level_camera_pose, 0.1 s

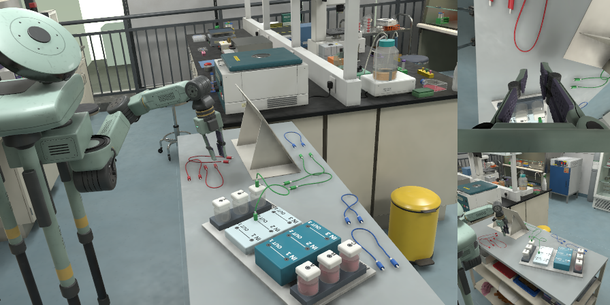R -91 611 1366, 17 98 -3, 88 -14 45, 24. Base. Camera 750, -3 41 91, 100 8 0
R477653591517598497588486545024 B500500500

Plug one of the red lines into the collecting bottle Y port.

R478653608513599499577491563024
